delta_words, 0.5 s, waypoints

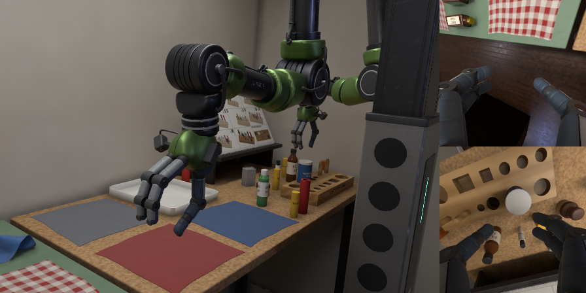R 334 243 1424, 0 100 -2, -77 -2 -64, 56, tips 0 -36 145, 12 37 147, -12 36 147. L -69 224 557, -32 86 -40, 53 52 67, 60, tips 0 39 145, 12 -38 146, -12 -38 146. Base. Camera 1226, 1 19 98, 100 -6 0

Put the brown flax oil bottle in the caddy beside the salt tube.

R left 8 up 7 away 92 tipaway 1 ccw 7 close 13t500506500i500494499m500495500 L away 1 open 1t500500500i500500500m500500500 B500500500
